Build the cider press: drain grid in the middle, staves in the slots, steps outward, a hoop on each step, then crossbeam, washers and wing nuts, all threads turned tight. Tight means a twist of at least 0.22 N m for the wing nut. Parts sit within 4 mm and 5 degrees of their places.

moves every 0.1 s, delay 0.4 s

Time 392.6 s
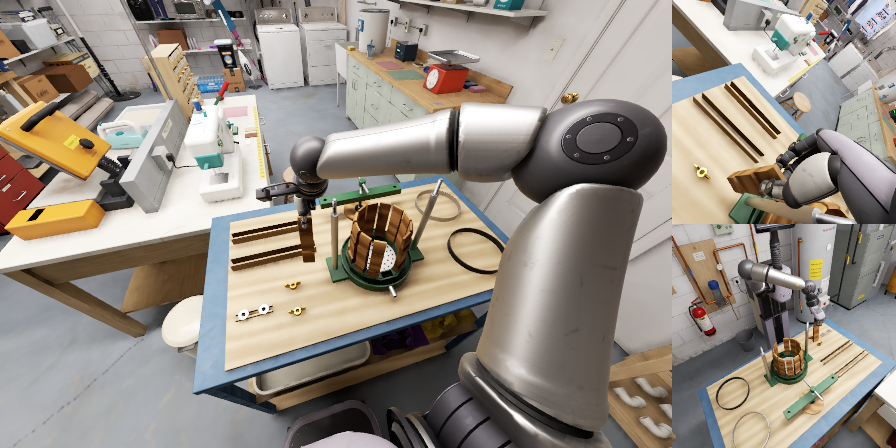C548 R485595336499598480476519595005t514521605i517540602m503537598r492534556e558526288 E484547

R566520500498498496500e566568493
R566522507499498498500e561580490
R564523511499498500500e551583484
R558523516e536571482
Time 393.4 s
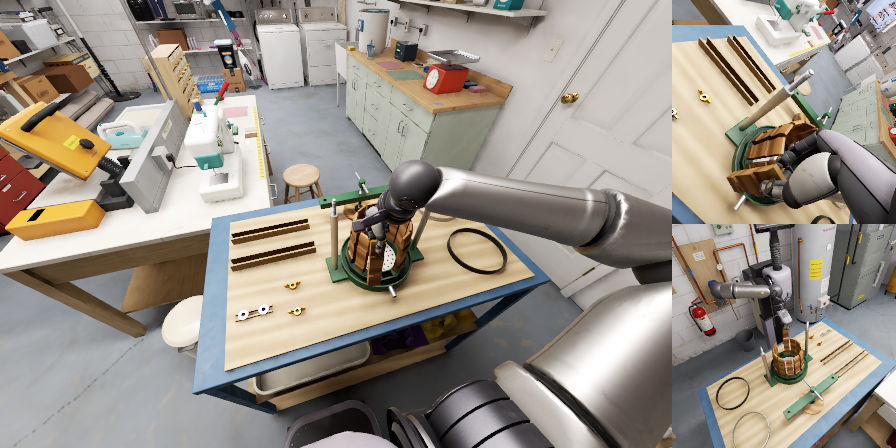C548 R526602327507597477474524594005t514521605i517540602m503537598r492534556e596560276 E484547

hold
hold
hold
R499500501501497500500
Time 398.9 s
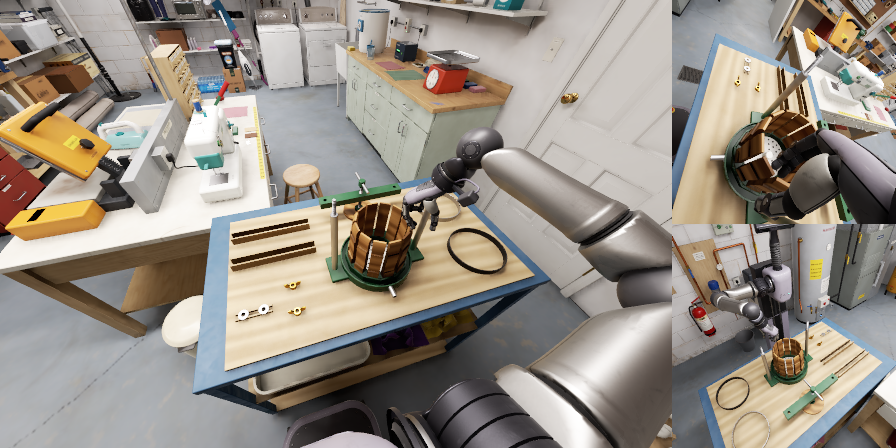C548 R550600339520596481410525535029t511507605i517548605m503548605r492534556e596563277 E484547

R547535505502469501500
R547541504503471500500
R546544503503474500500
R544547502504476501500
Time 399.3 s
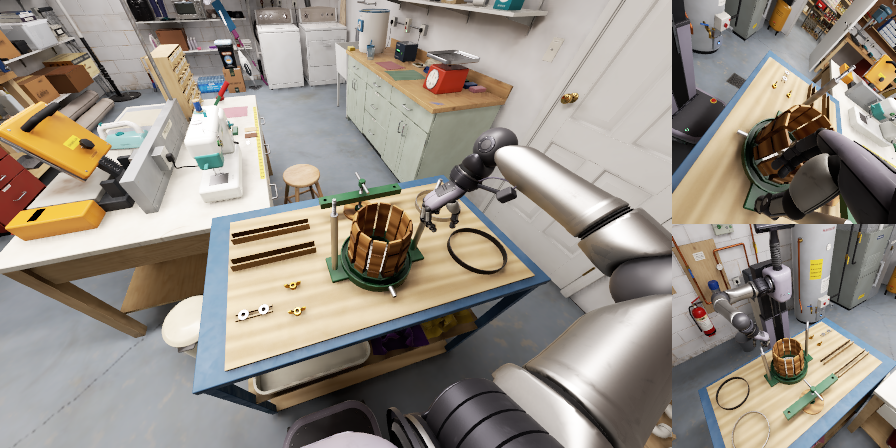C548 R565606342524596489403524498029t511507605i517548605m503548605r492534556e596564279 E484547

R542549502504478501500
R541550502505477501500
R539550502504477501500
R534547501504474501500
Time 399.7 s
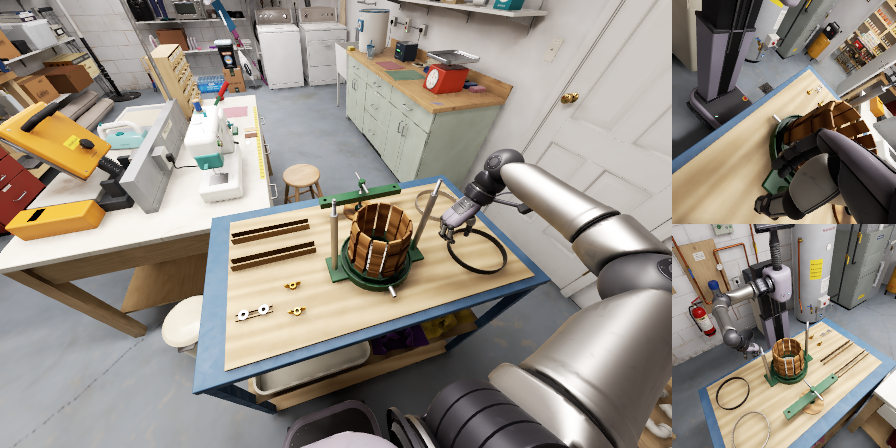C548 R583624344524597502409523465029t511507605i517548605m503548605r492534556e595566281 E484547

R528543501504474502500
R518533500503478501500
R509524500502486501500
R502513499501493500500
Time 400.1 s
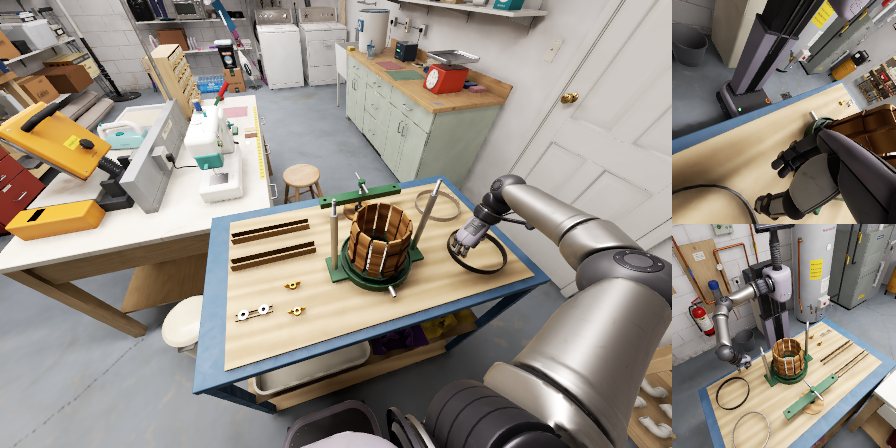C548 R595639345521597511420523445029t511507605i517548605m503548605r492534556e592570286 E484547

hold
hold
hold
hold
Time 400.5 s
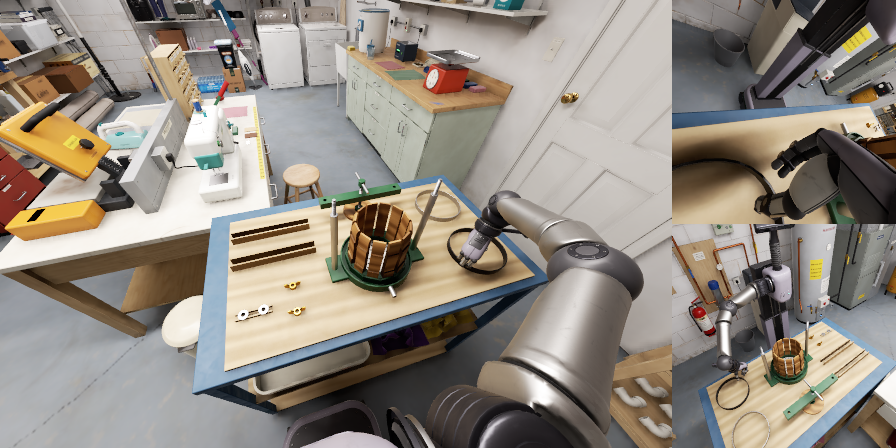C548 R600649345516597517432524431029t511507605i517548605m503548605r492534556e588573290 E484547

hold
Rt502502500i500490496m500494497
hold
Ri500491496
Ri500495497
hold
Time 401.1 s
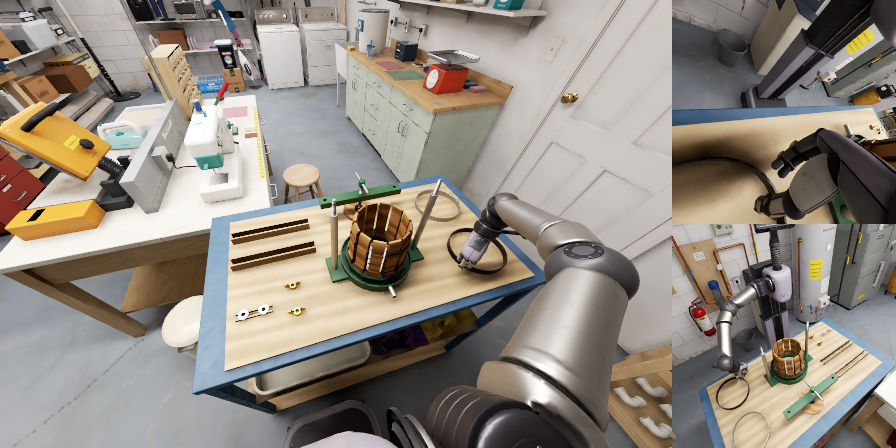C548 R600649345517597518432524430027t511507605i517547605m503547605r492534556e588573290 E484547

Ri500498498
hold
hold
hold
R498506499
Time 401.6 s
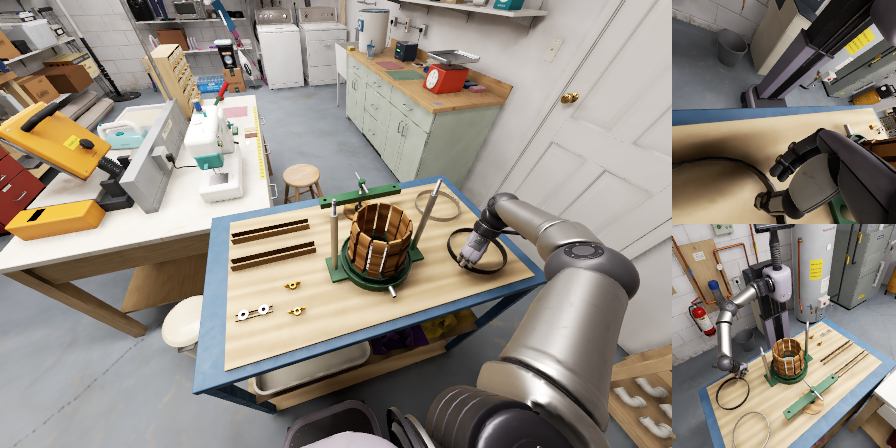C548 R600649345517597518432524430018t512509605i517536599m503542602r492534556e589573290 E484547

R498513499
R498518499
R499517499
R499512499
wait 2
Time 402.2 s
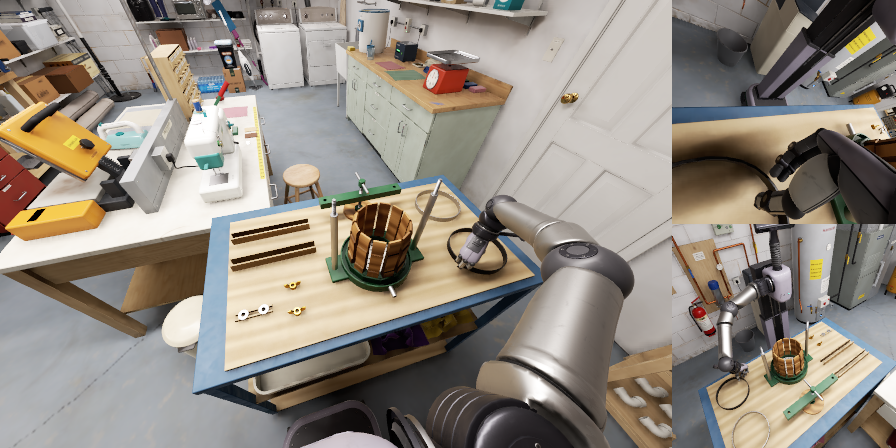C548 R600654345517597517432524430018t512509605i517536599m503542602r492534556e588575291 E484547

hold
Rt500514500i499501501
Rt499520500
Rt500523498
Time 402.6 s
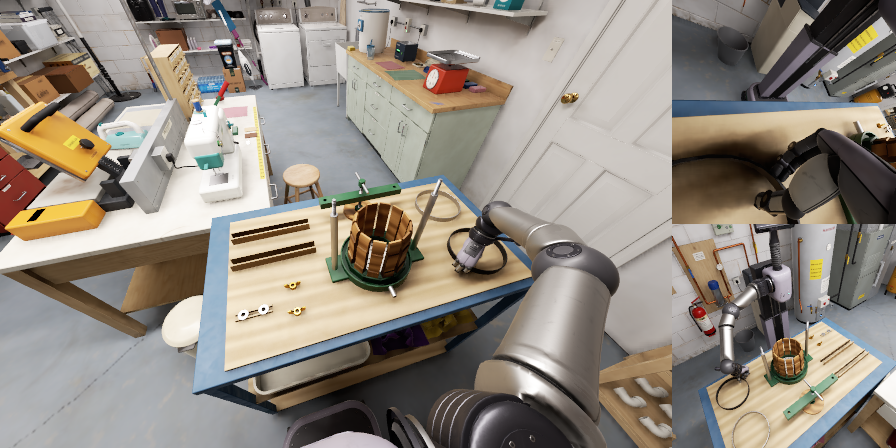C548 R600656345516597518432524430018t512509605i517536599m503542602r492534556e587576292 E484547

Rt502522497i500499500
Rt503521495
Rt504523493i501498498
Rt504525490i500495496
Ri500493495
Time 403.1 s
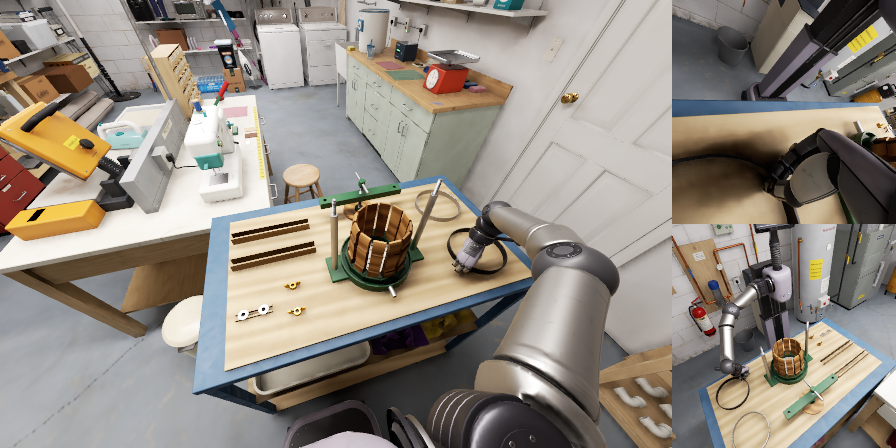C548 R600656345517597518432524430000t512528604i516538600m503542602r492534556e587576292 E484547

Ri498488492m501499499
Ri499488493m501498499
Rm501497498
hold
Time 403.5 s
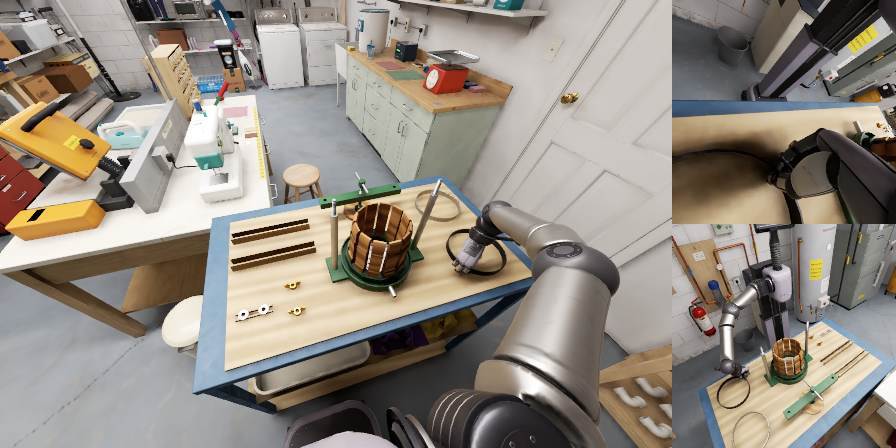C548 R600656345517597518432524430000t513534604i517542601m503543603r492534556e587576293 E484547

hold
R500494500502500497500
R500488500505500495500
R501482500508500492500e519489478
R500479500509500491500
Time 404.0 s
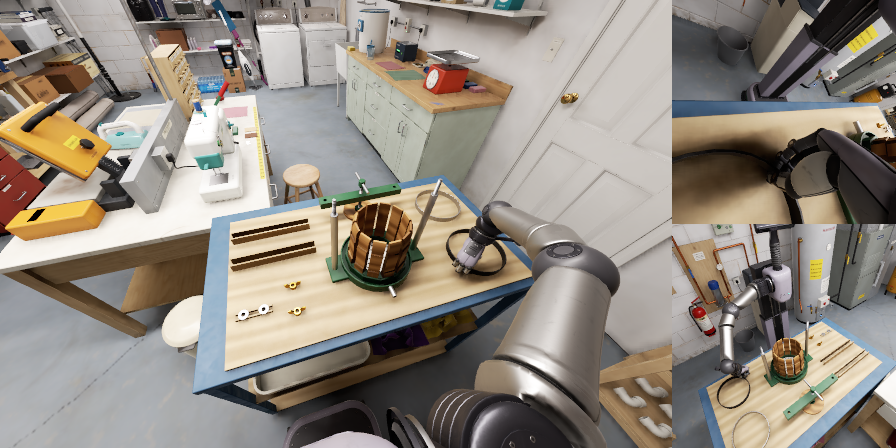C548 R600656345517597518432524431000t514534604i519541601m504543602r492534556e587576292 E484547

R500479500509499492500i498493498m499498500
R499481501508499493500i498492497m499496499
R499485501m499494499
R499490500i499490496m500491497
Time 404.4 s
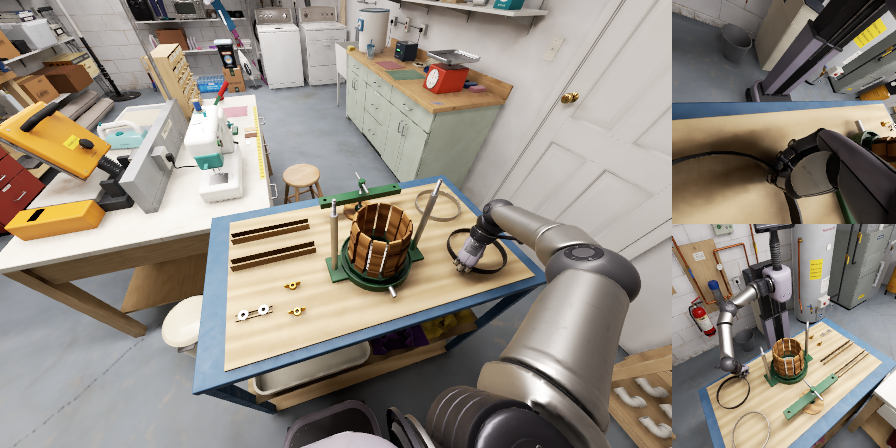C548 R600652345524594524434534433000t514533604i519541601m504544603r492534556e592573286 E484547

R499493500501500499500t502521490m501490496
R499494499m502489494
R499494499501500499500
R499495499
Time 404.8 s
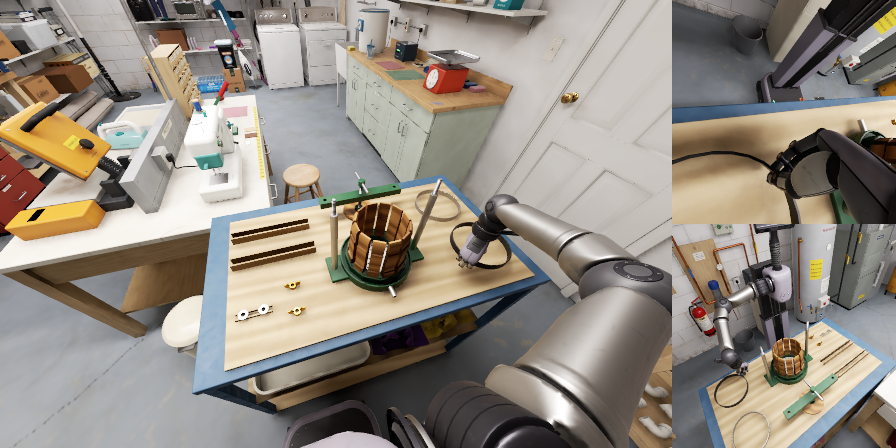C548 R600647346529591531437542435000t513534604i518543602m502544604r492534556e595572281 E484547

Rt502522490m499499498
Rt501523490i498492497
Rm498500498
Rt500522489m499498496
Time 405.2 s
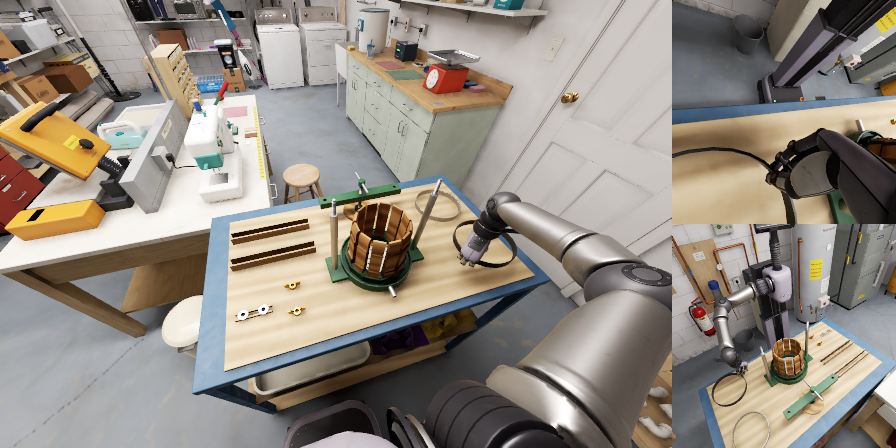C548 R601645346529590531437543435000t514532605i519541602m506543604r492534556e596572280 E484547

Rt501522490m499494496
R499497498m500490495
R496490494501501499500
R492481489
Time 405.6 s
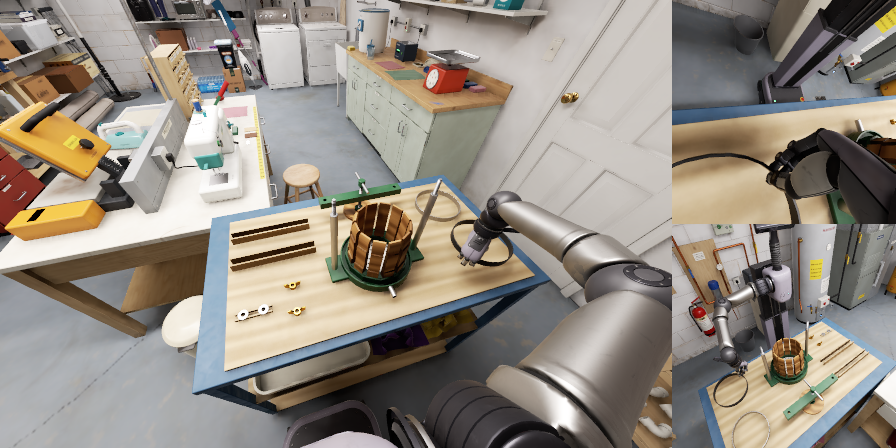C548 R601645346529590531437543435000t513533604i519542603m504546603r492534556e596571280 E484547

R488473485
R486469482
R484466480
R481462478
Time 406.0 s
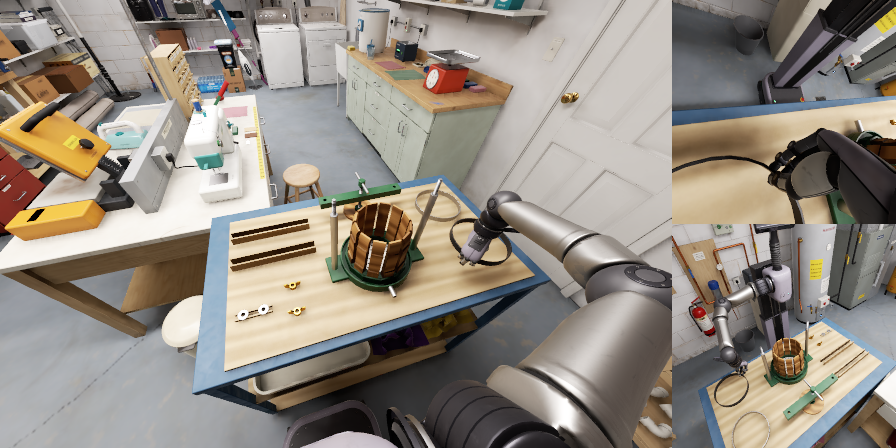C548 R600643345530590531437543435000t512533604i519542603m502544602r492534556e597572277 E484547

R477458475
R473455472500499499500
R469454469500497499500
R464455466500495499500
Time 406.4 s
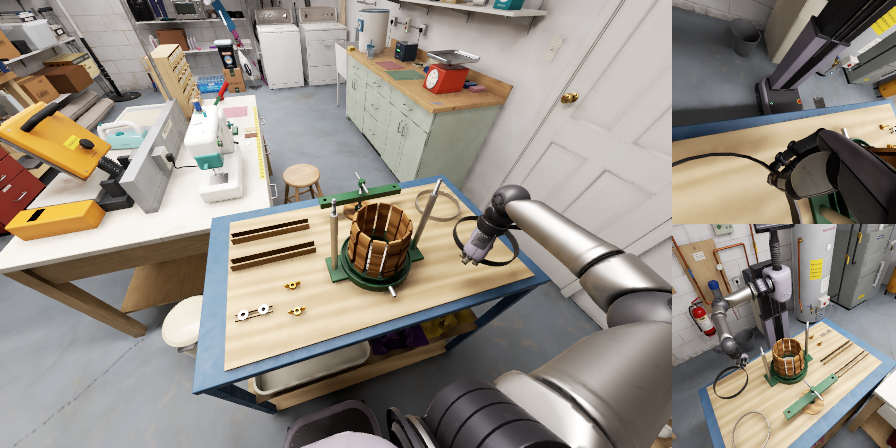C548 R595633339530590531437543435000t512533604i519542603m502544602r492534556e601578269 E484547

R460459464501494500500
R456464462500493500500
R452471462500492500500e502496495
R449476462500491499500
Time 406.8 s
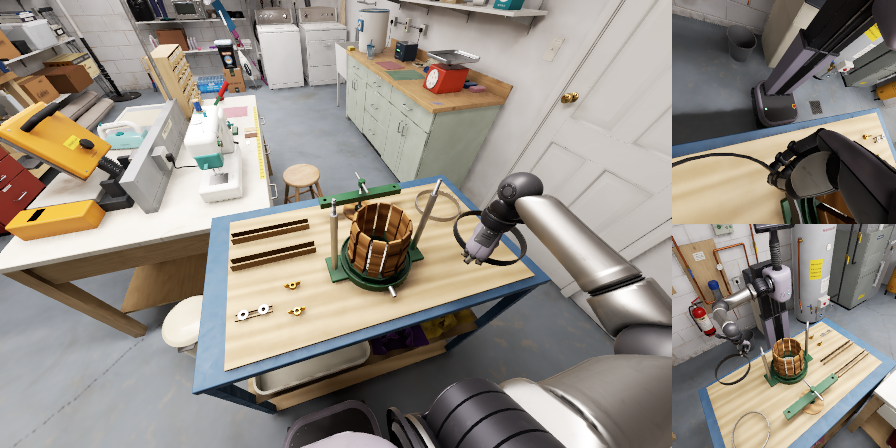C548 R585616328530590532439544434000t512533604i519542603m502544602r492534556e603584263 E484547

R448483464500490499500
R449487467500489500500
R452491473500489500500
R455494479499489500500
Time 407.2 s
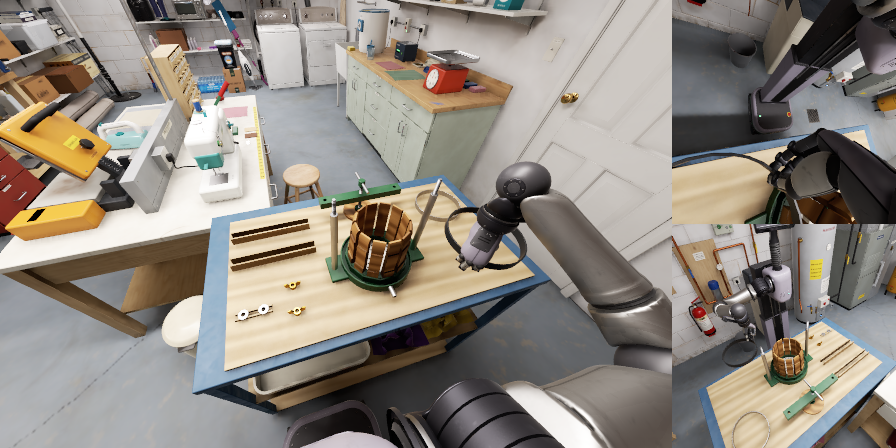C548 R570605315527590535445545429000t512533604i519542603m502544602r492534556e603584261 E484547

R460496486499490500500
R464497492499490500500
R469497498500490501500
R474496503500490500500
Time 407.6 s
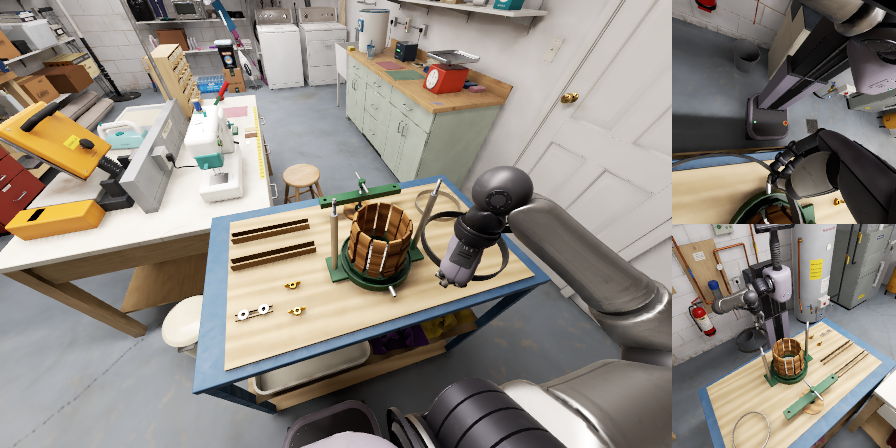C548 R555602306524589539454545424000t512533604i519542603m502544602r492534556e603579265 E484547

R477496509501491500500
R479495514501491500500
R481494521501490500500
R483493527501489500500
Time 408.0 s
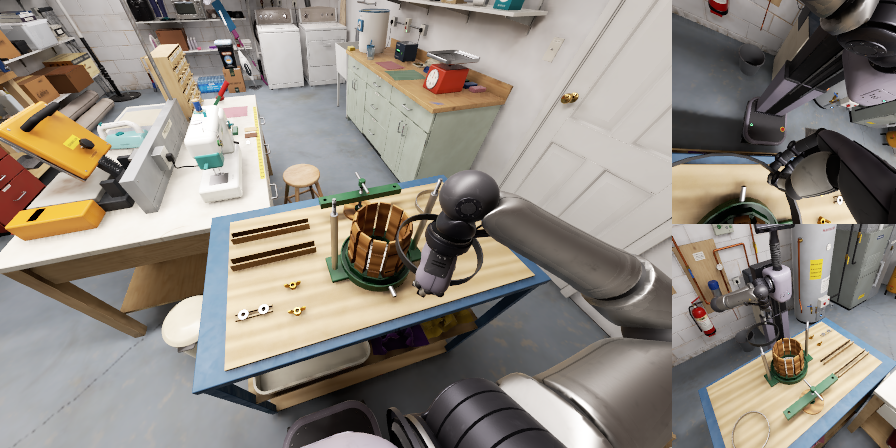C548 R543601304519590540463544418000t512533604i519542603m502544602r492534556e600571271 E484547

R484492534501488500500
R486492538501488500500
R489492538501488500500
R492494535501490500500
